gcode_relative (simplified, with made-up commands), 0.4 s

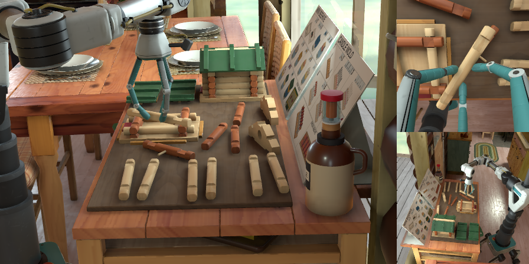R 363 -381 102, 0 -1 -100, -82 -57 0, 31, tips 0 -16 201, 21 13 199, -22 12 199. Base. Camera -116 -1828 620, 35 87 -35, 92 -39 -4

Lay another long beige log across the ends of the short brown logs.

G91 G1 X13.6 Y43.6 Z-6.8 A-0.1 B-0.4 C16.7 S15.8
